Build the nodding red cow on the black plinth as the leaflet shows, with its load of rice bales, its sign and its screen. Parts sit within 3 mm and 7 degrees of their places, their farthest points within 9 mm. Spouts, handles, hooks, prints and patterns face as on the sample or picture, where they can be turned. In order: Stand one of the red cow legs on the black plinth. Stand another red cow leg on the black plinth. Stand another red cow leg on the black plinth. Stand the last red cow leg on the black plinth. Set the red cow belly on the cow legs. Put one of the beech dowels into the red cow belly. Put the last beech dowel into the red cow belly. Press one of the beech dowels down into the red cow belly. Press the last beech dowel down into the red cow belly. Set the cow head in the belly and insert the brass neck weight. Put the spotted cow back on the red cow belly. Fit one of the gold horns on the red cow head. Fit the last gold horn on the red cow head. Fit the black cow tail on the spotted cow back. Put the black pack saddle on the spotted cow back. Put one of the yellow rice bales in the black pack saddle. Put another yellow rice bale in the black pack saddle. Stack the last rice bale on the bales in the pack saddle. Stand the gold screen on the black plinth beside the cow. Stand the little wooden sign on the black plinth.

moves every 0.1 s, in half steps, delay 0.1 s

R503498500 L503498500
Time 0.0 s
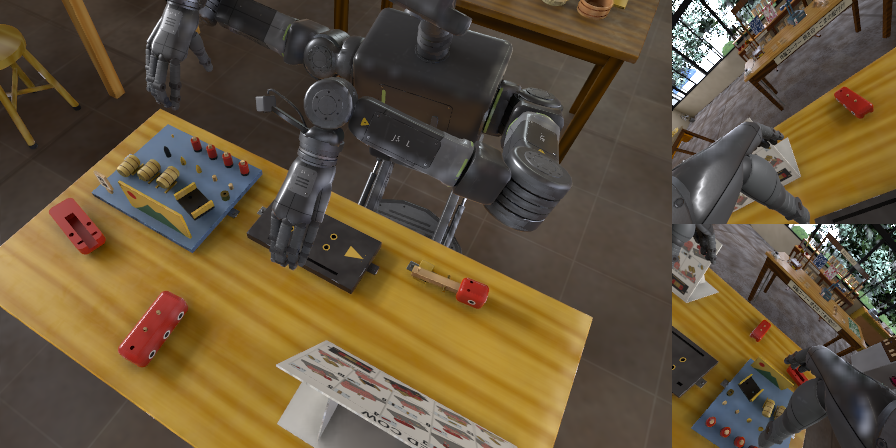C557 R431653427500600500457500410096t515488623i521606624m504606625r487607622l472604602e425656505 L484665353500600500544500590096t515512623i521394624m504394625r487393622l472396602e569635351

hold
Li501500500r500511501l500502501
Li502500500m501500500r500542494l502524507
Li502500500m502500500r502563467l506554496
Lr503551448l507561468
Ll504537454
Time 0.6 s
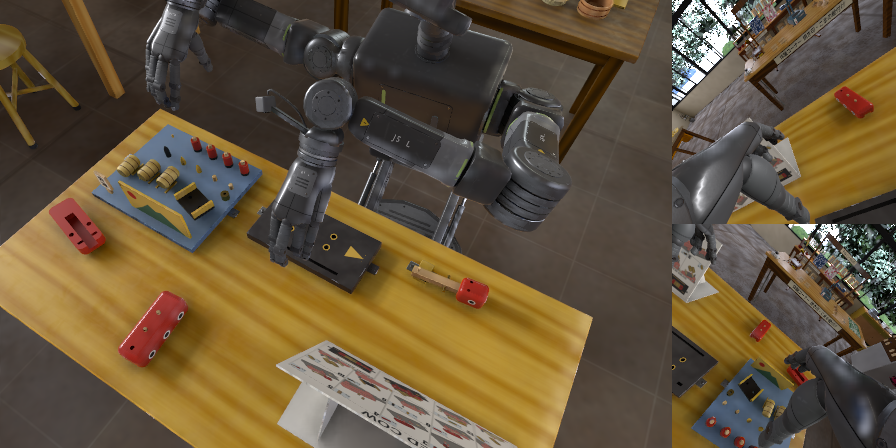C557 R431653427500600500457500410096t515488623i521606624m504606625r487607622l472604602e425656505 L484665353500600500544500590096t515512623i523395624m505394625r488450603l476437606e569635351

Ll502511463
Ll500500484
Lr500499495l501500495
Ll500500498
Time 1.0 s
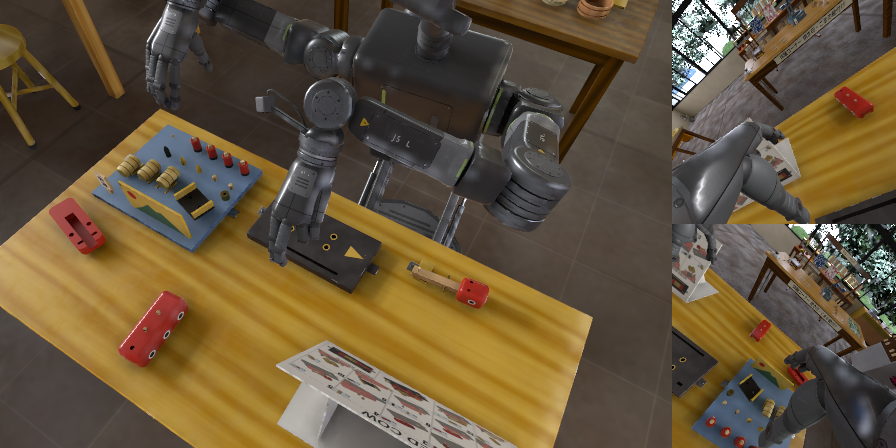C557 R431653427500600500457500410096t515488623i521606624m504606625r487607622l472604602e425656505 L484665353500600500544500590096t515512623i523394624m506394625r490461570l479461561e569635351

Ri501500500r500489501l500498501
Ri502500500m501500500r500458494l502476507
Ri502500500m502500500r502437467l506446496
Rm502500500r503449447l507439468
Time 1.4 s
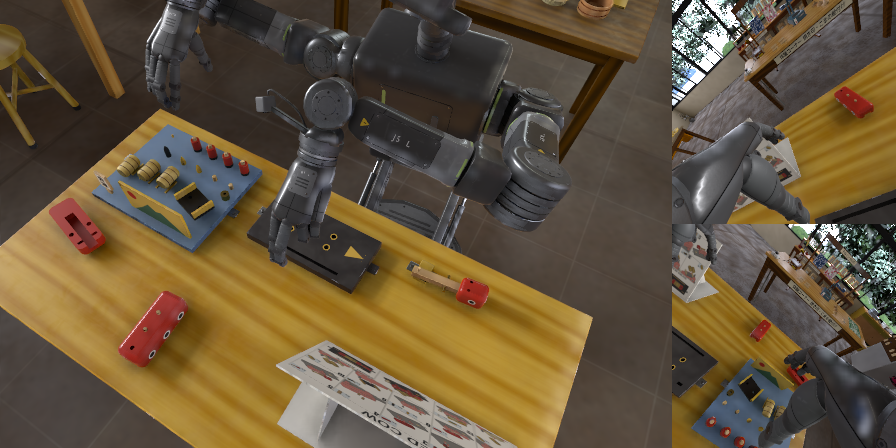C557 R431653427500600500457500410096t515488623i522605624m504606625r487577620l473589608e425656505 L484665353500600500544500590096t515512623i523394624m506394625r490460566l479461560e569635351

Rr502477457l505461455
Rl501488464
Rr500500496l500500486
Rr500500498l501500497
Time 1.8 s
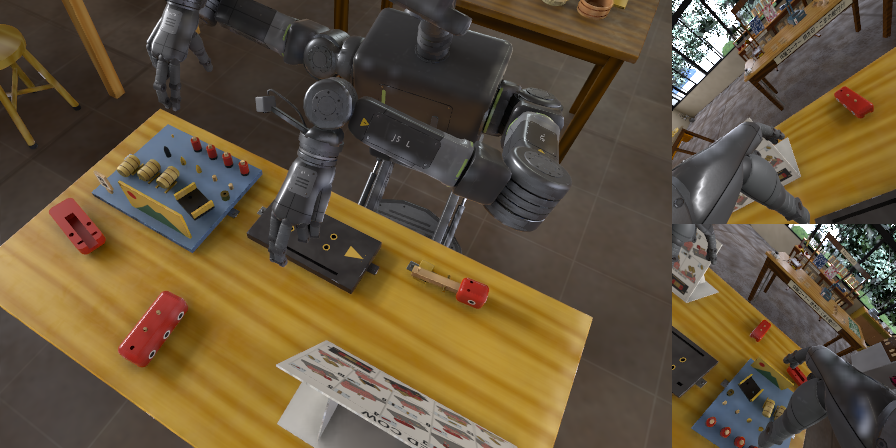C557 R431653427500600500457500410096t515488623i523606624m506606625r490540571l478538564e425656505 L484665353500600500544500590096t515512623i523394624m506394625r490460566l479461560e569635351

Rr500500498l501500498 L504490502500506503500
Rr500500498 L504480502497514505500
R504496502r500500498 L507480502495522510500
Rr500500498l500501499 L511490504494530511500
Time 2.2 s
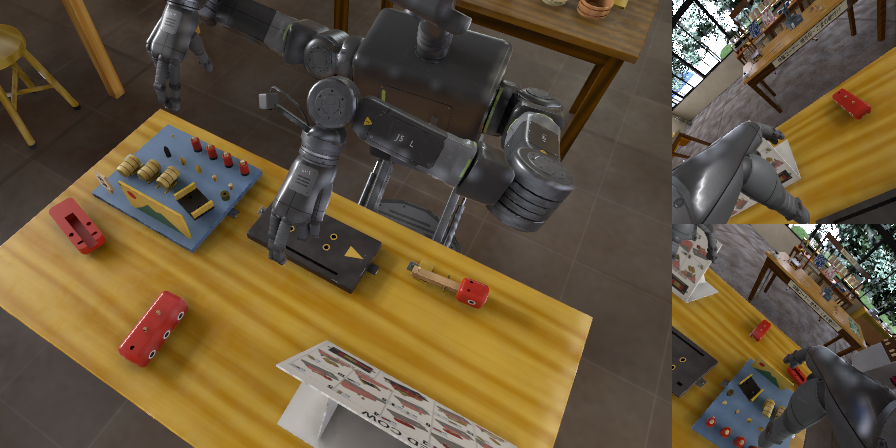C557 R431653427500600500457500410096t515488623i523606624m506606625r490540569l479538561e425656505 L484663353498600499549502587096t515512623i523394624m506394625r490460566l479461560e572635350

L518508503494536511500
Rr500500498l500501499 L524522503493538514500
Rr500501499 L530534503493538514500
L536546505493538514500
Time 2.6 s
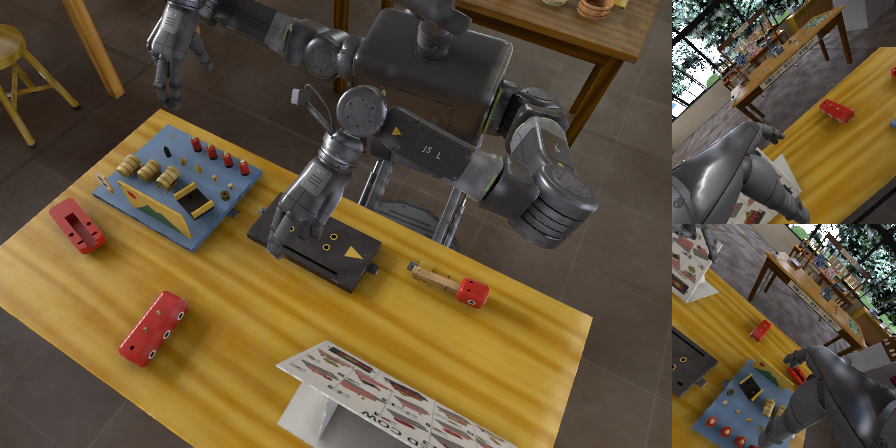C557 R431653427500600500457500410096t515488623i523606624m506606625r490540567l479539560e425656505 L488666353488599495569511572096t515512623i523394624m506394625r490460566l479461560e584643344

L543560507493538514500e581562474
L551574506493538514500
L556584507495536512500
L558588505495536512500
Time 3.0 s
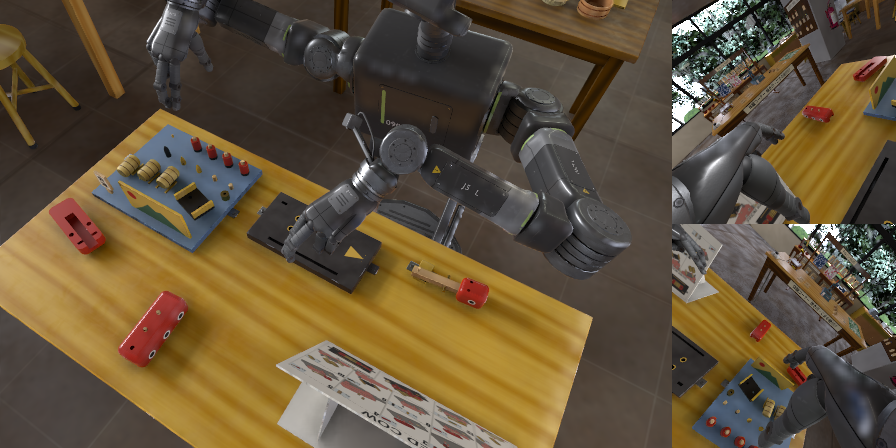C557 R431653427501600500457500410096t515488623i523606624m506606625r490540566l479539560e425656505 L496679354478597495584522550096t515512623i523394624m506394625r490460566l479461560e602658340

L553584506493538514500
L549576505493538514500e592562518
L541564504493536514500
L535554504495538512500
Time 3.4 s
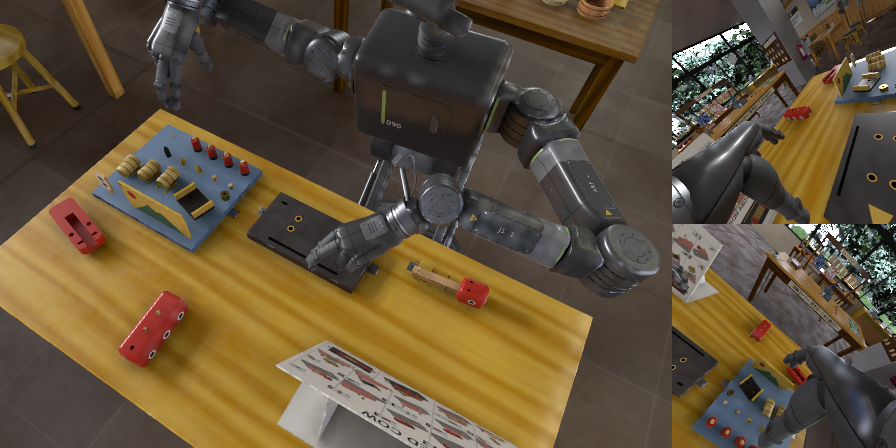C557 R431653427500600500457500410096t515488623i523606624m506606625r490540566l479539560e425656505 L506696355468595497592532524096t515512623i523394624m506394625r490460566l479461560e621672342

L527542503494538511500
L518530500492538512500
L511524498494532511500
L507524499497524508500
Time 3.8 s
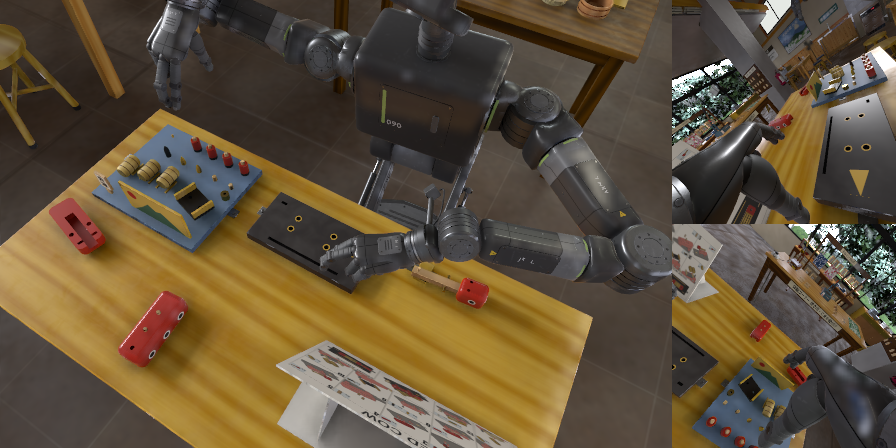C557 R431653427500600500457500410096t515488623i523606624m506606625r490540566l479539560e425656505 L510704356460591503591540498096t515512623i523394624m506394625r490460566l479461560e630676346

L504518499497514505500
hold
hold
hold
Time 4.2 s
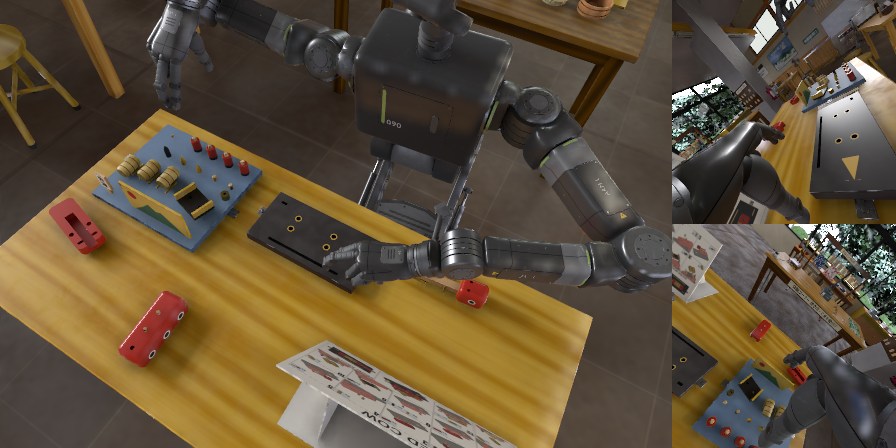C557 R431653427500600500457500410096t515488623i523606624m506606625r490540566l479539560e425656505 L511708356457590505590543490096t515512623i523394624m506394625r490460566l479461560e631677346

hold
hold
L501496502
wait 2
L503498500
hold
R504500499501498502500
R505504496503494503500
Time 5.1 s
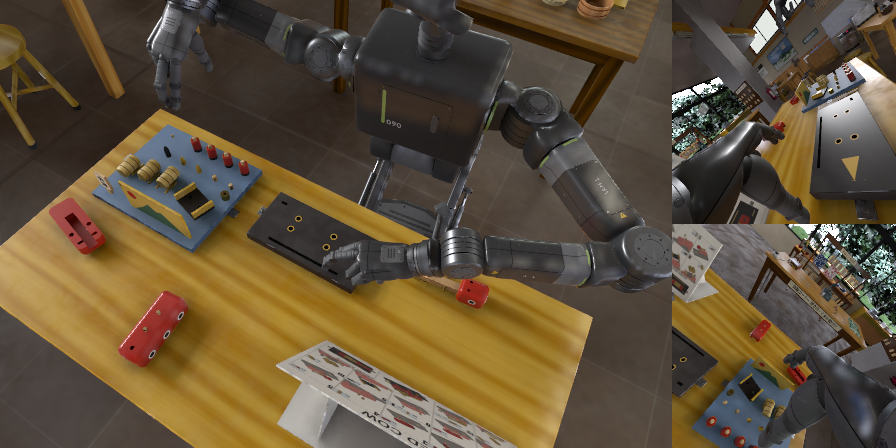C557 R431653427500600500457500410096t515488623i523606624m506606625r490540566l479539560e425656505 L511707356457590505590543489096t515512623i523394624m506394625r490460566l479461560e631677346

R506510495505490503500
R508514493507486505500e504492505
R509520492508484506500e506490510
R512524492509480508500e508488512
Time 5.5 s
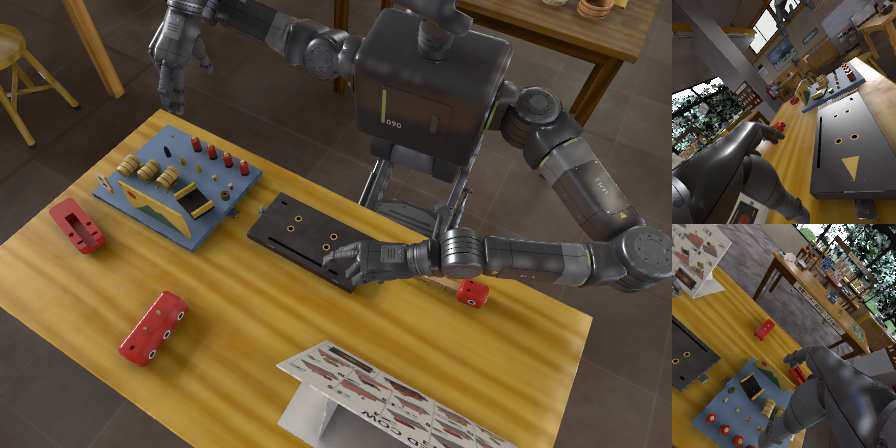C557 R432656426497600504464503407096t515488623i523606624m506606625r490540566l479539560e425655506 L511707356457590505590543490096t515512623i523394624m506394625r490460566l479461560e631677346

R512528495511478506500e509486513
R512532495512476505500e509486513
R510536496512474505500e510486515
R510544499512472505500e513488518
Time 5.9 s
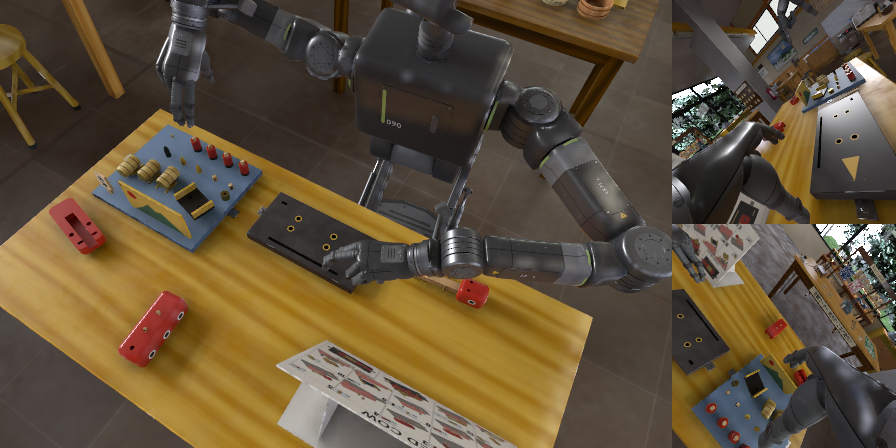C557 R434662425492599512479510403096t515488623i523606624m506606625r490540566l479539560e427652508 L511707356457590505590543489096t515512623i523394624m506394625r490460566l479461560e631677346

R510546502511470504500e515488524
R511548506508470501500e518490524
R509550511507472499500e520492525
R509552513506472498500e521496530
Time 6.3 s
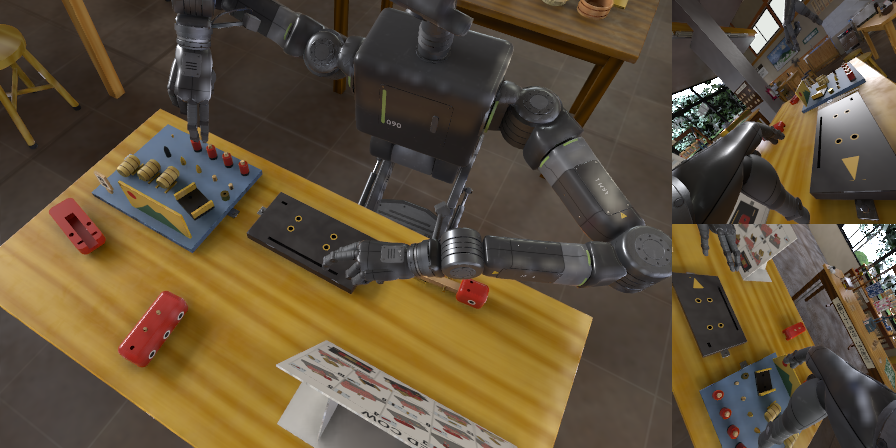C557 R435673426487598517500517401096t515488623i523606624m506606625r490540566l479539560e431649513 L511707356457590505590543490096t515512623i523394624m506394625r490460566l479461560e631677346

R510552515505474496500e521496530
R512552516502476493500e522500528
R512552516499478493500e523502530
R512552516498480491500e522504528
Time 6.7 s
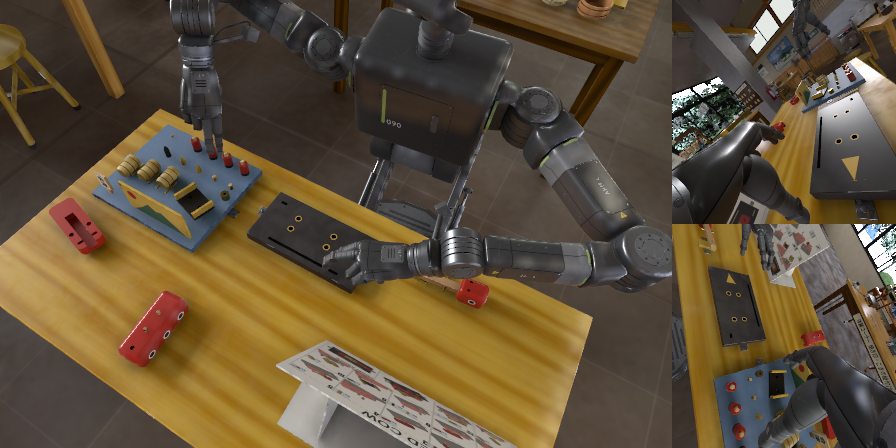C557 R437684429487598517519519404096t515488623i523606624m506606625r490540566l479539560e436649520 L511707356457590505590543490096t515512623i523394624m506394625r490460566l479461560e631677346

R514548517495482491500e522510531
R517544517492484491500e522512528
R517540514491484489500e521512527
R518536511491486489500e520510523
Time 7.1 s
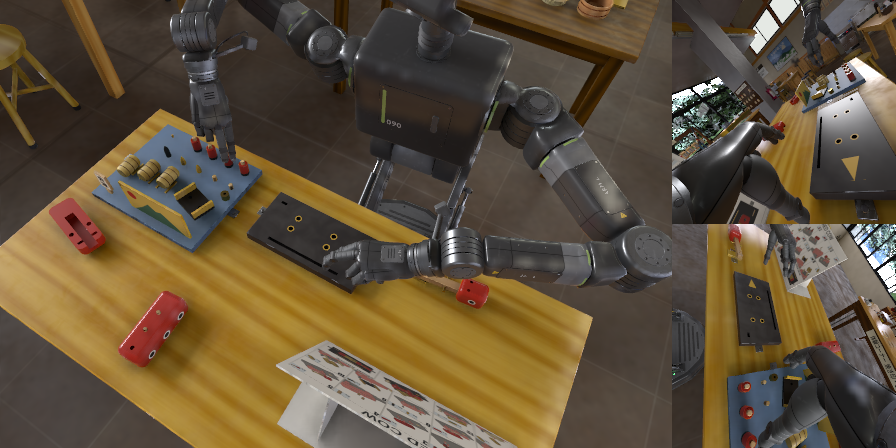C557 R440694432492599511532513406096t515488623i523606624m506606625r490540566l479539560e440651526 L511707356457590505590543489096t515512623i523394624m506394625r490460566l479461560e631677346

R516532510491490492500e518514521
R517526507491494492500e517514520
R515522505492494494500e513512515
R512518505493494495500e511510512
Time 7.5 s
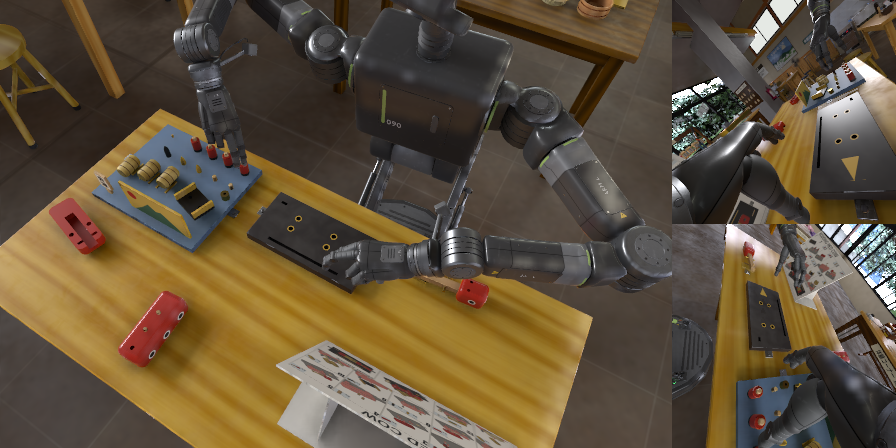C557 R443701434498600504540505408096t515488623i523606624m506606625r490540566l479539560e443654529 L511707356457590505590543489096t515512623i523394624m506394625r490460566l479461560e631677346

R510512502495496497500e508508509
R507506502496498498500
R506502500
R503500500499500498500
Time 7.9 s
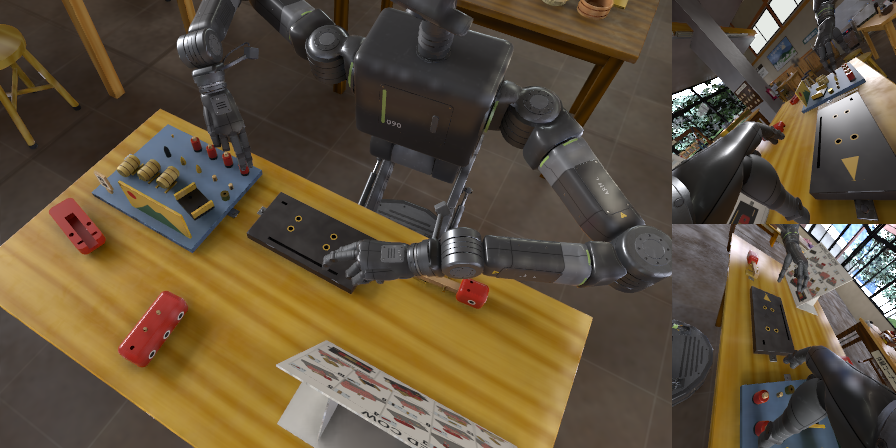C557 R445704434500600500542500409096t515488623i523606624m506606625r490540566l479539560e445655531 L511707356457590505590543490096t515512623i523394624m506394625r490460566l479461560e631677346

hold
hold
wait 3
R504496499
hold
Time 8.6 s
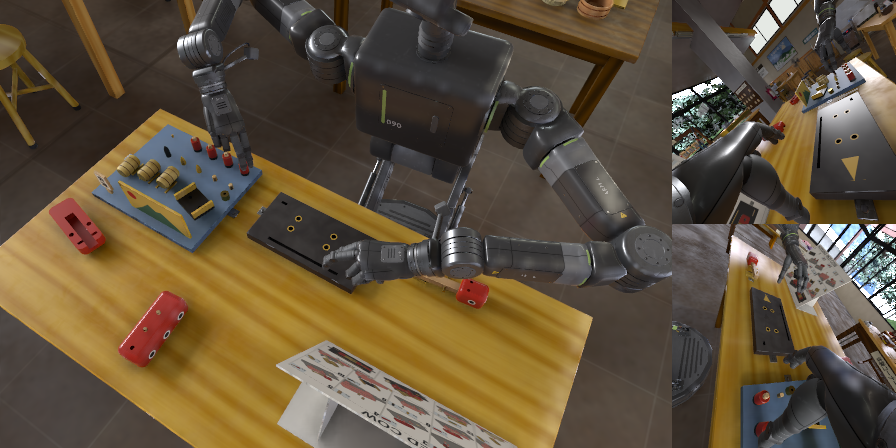C557 R445704434500600500542500409096t515488623i523606624m506606625r490540566l479539560e445655531 L511707356457590505590543489096t515512623i523394624m506394625r490460566l479461560e631677346

hold
hold
R500514500t500505501i500492501m500495500
R500530500t500510501i500486501m500489500
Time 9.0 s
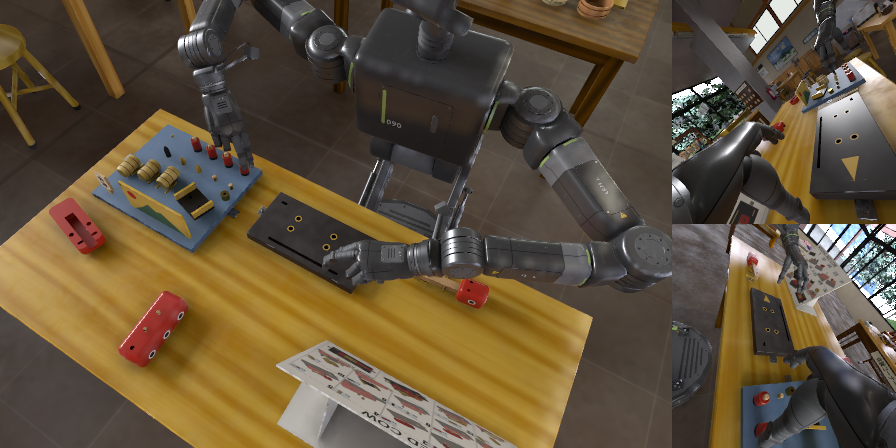C557 R445704434500600500542500409096t515488623i523605624m506606625r490540566l479539560e445655531 L511707356457590505590543489096t515512623i523394624m506394625r490460566l479461560e631677346

R502538499t500511501i501486501m500488500
R502536499t500513500i501489500m500488500
R502522499t500512500i500489500m500488500
R500506500t500512500i500489500m500488500
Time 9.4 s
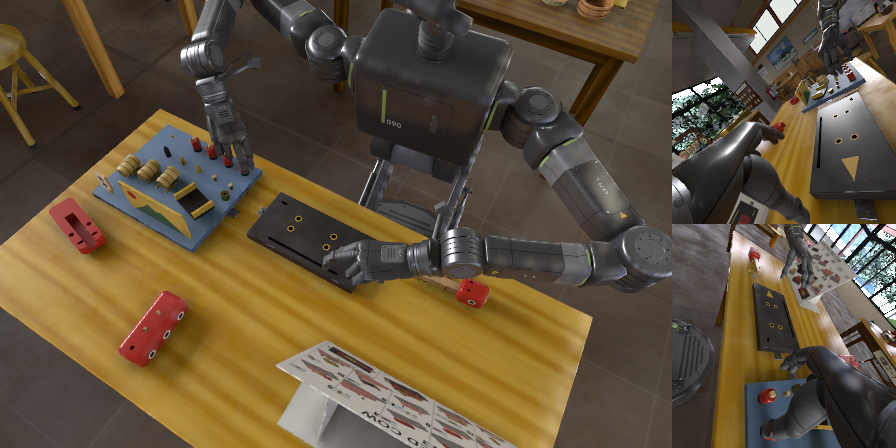C557 R445712434500600500542500409068t515505624i524586626m506589625r490540566l479539560e444655530 L511707356457590505590543489096t515512623i523394624m506394625r490460566l479461560e631677346

Rt500513500i500489500m500488500
Rt500510500i500495500m500490500
Rt500503500i500496500m500495500
Rt500502500m500497500
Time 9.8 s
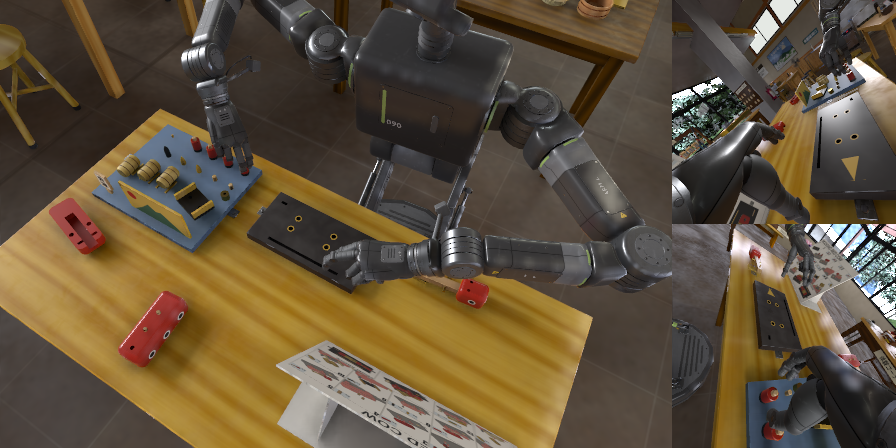C557 R445712434500600500542500409045t515516624i524577626m506577625r490540566l479539560e445655530 L511707356457590505590543489096t515512623i523394624m506394625r490460566l479461560e631677346

Rt500502500i500497500m500498500r500500499l500500499
Rt500499500i500499500m500499500
R501498502t500501500i500501500
Rt500501500i500501500
Rl500500501
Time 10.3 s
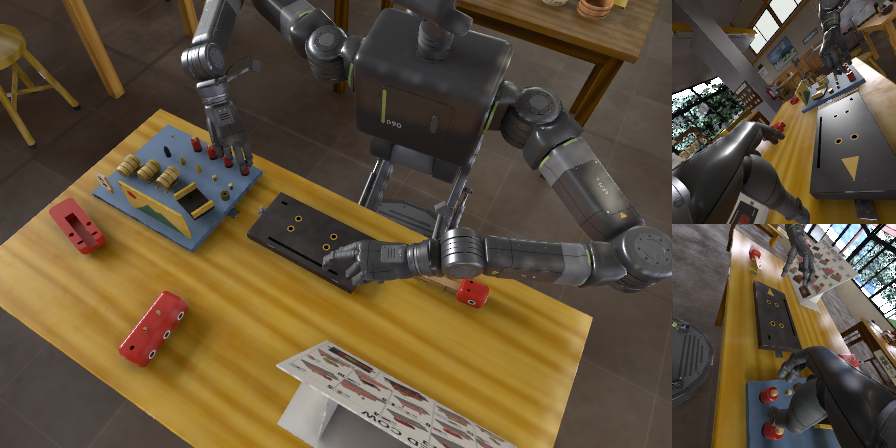C557 R445712434500600500542500409042t515518624i524575626m506575625r490540566l478539560e445654531 L511707356457590505590543489096t515512623i523394624m506394625r490460566l479461560e631677346

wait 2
R503508500t500504500i500495500m500496500l501500500
R503518500t500505500i500494500m500495500
R503526500501500502500t500505500i500494500m500495500
R502528499t500504500m500496500
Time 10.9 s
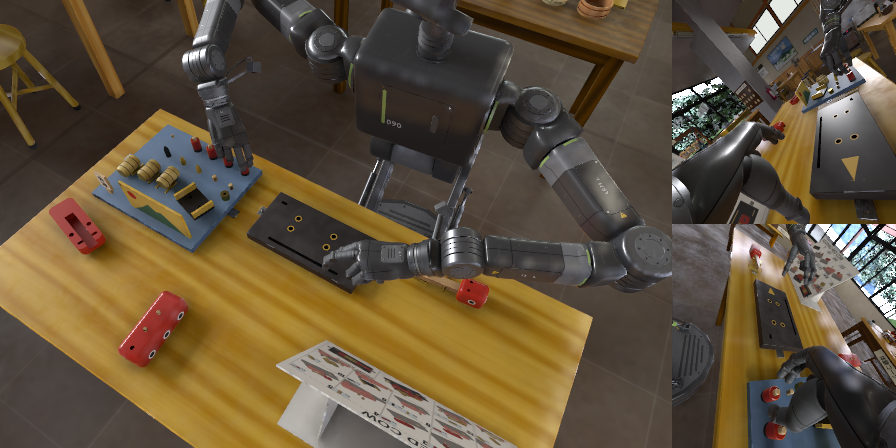C557 R445714435500600500542500409034t515522624i524570626m506571625r490540566l479539560e444654530 L511707356457590505590543489096t515512623i523394624m506394625r490460566l479461560e631677346

R502524499t500507499i499496499m500496499l500500499
R502518499t500501500i500500499m500499500l500499500
Rt499500500i500501500l500499500
Rr500500501l500500501
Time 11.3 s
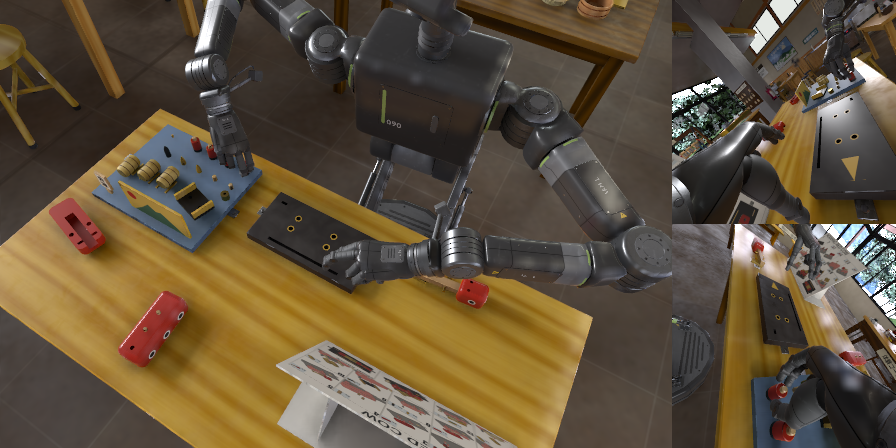C557 R445719434500600500542501409026t515526624i523567625m506568625r490540566l479539559e443654529 L511707356457590505590543489096t515512623i523394624m506394625r490460566l479461560e631677346

R501498502l500501500
hold
hold
R502498499t500505500i500495500m500495500
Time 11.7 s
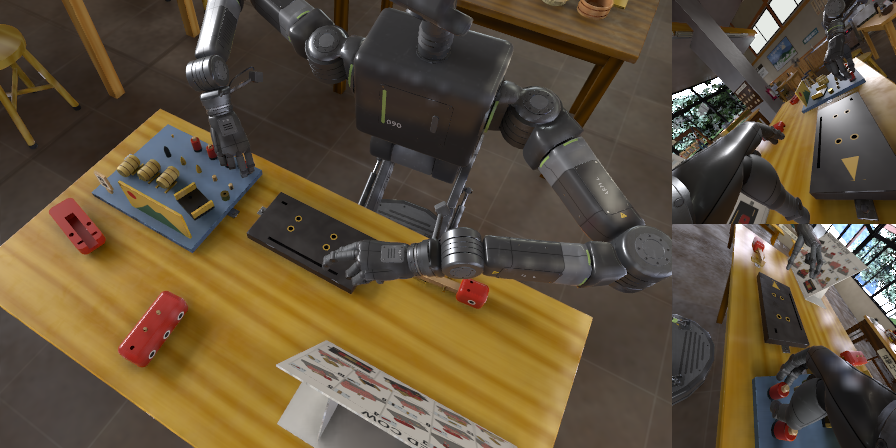C557 R445719435500600500542501409028t515525624i524569625m506568625r490540566l478539560e444654530 L511707356457590505590543489096t515512623i523394624m506394625r490460566l479461560e631677346

hold
Rt500505500i500495500m500495500
Rt500504500i500495500m500495500
Rt500504500i500495500m500495500
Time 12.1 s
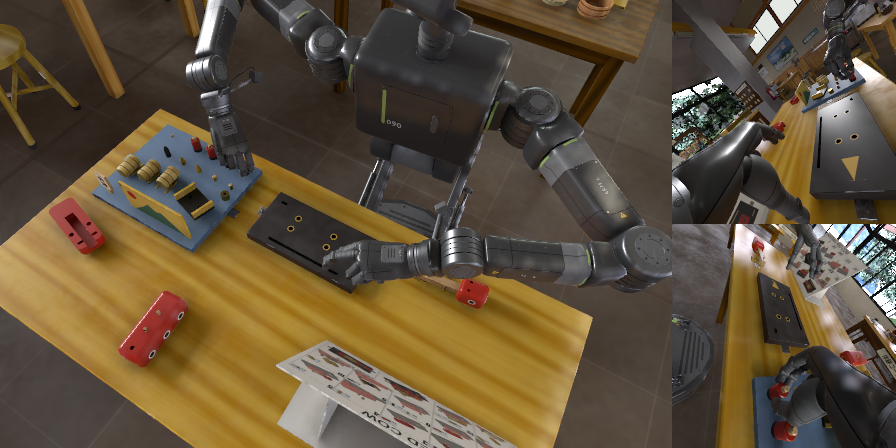C557 R445719435500600500542501409018t515530624i524563626m506563626r490540566l478539560e444654529 L511707356457590505590543489096t515512623i523394624m506394625r490460566l479461560e631677346

Rt500499500i500494500m500499500
Rt501504499i500498499m500498499r500500499
Rt501511497i499496498m500496498r500500497l501500498
Rt502516495i499496497m500494497
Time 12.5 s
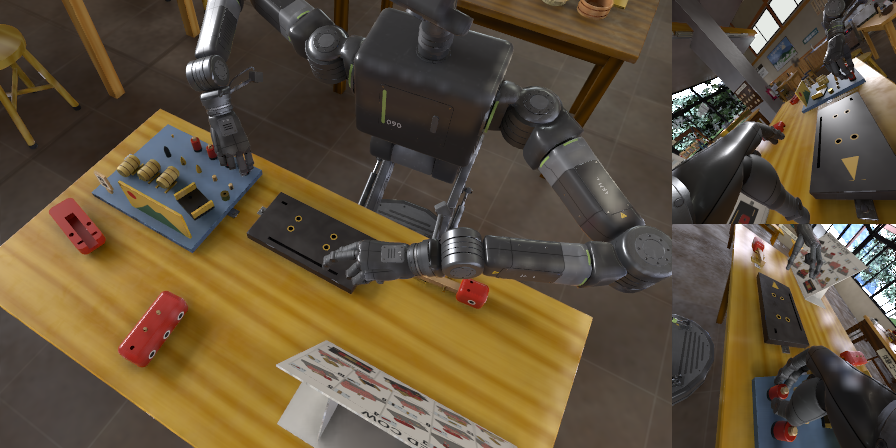C557 R445719435500600500542501409015t515530624i524561625m506561625r490540565l479539559e444654529 L511707356457590505590543489096t515512623i523394624m506394625r490460566l479461560e631677346

Rt501512497i499496499m500495498r500500497l501500497
Ri499494499m500494498r500500497
Rr500500497l501500498
Rt501511497i499493498r500500497l500500498
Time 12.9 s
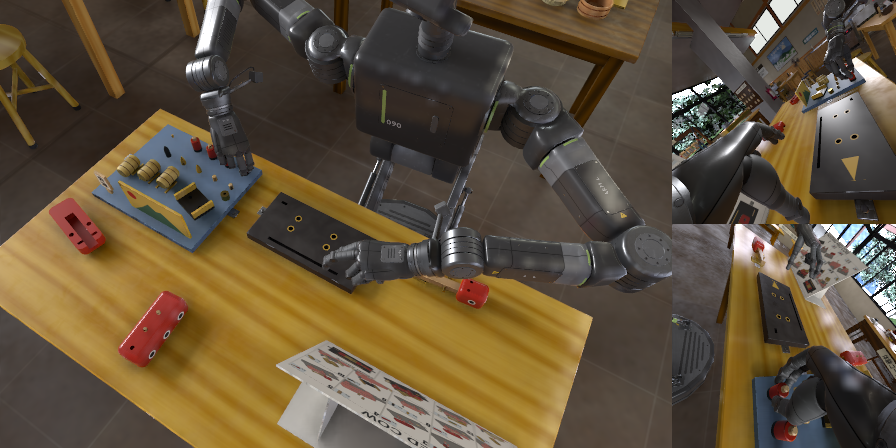C557 R445719435500600500542501409014t515532624i524561626m506561626r490540562l479539556e444654529 L511707356457590505590543489096t515512623i523394624m506394625r490460566l479461560e631677346

Rt501512496r500500497l500500498
Rt501513496m500494497l500500498
R502494499r500501497l500501498
R502474499500498500500m500493497l500501498
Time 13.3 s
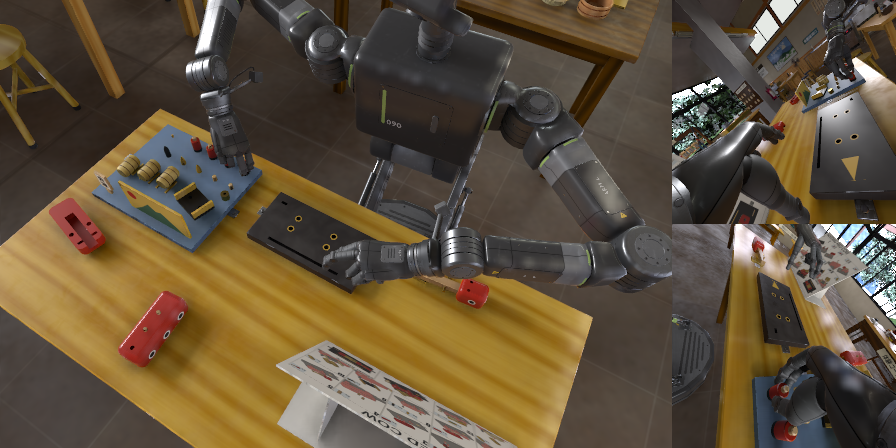C557 R445719434500600500542501409014t515532624i524561626m506561625r490540559l479540553e444654529 L511707356457590505590543489096t515512623i523394624m506394625r490460566l479461560e631677346

R505456496500494500500t501514496l500501498
R520454477500486500500i498493498r500501499
R539464453500478500500l500501499
R556478430500476500500
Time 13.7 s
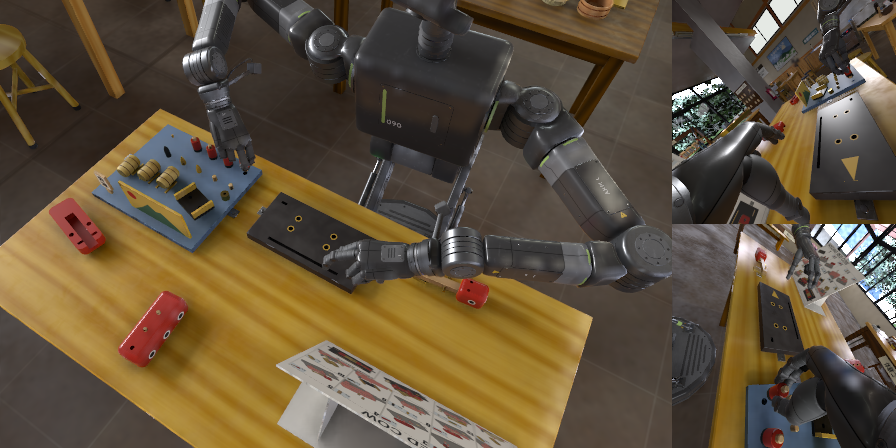C557 R449711430500600500550500413014t515532624i524561626m506561625r490541557l478541551e439656526 L511707356457590505590543489096t515512623i523394624m506394625r490460566l479461560e631677346

R564488421500480500500t501515495i499492497r499501499
R571494417500482500500
R569496418498480501500m499492497r500501499
R571496420498478501500
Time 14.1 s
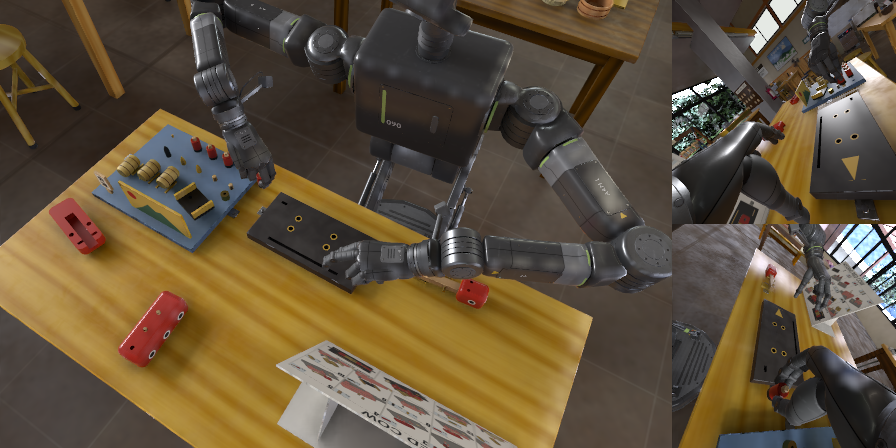C557 R463710413499600500562501422014t515532624i524561625m506561625r490542556l478542551e424665504 L511707356457590505590543490096t515512623i523394624m506394625r490460566l479461560e631677346

R573496423498478501500e454550365
R577496424500478500500e469542358
R580496425500478500500e482534354
R580496427497480500500
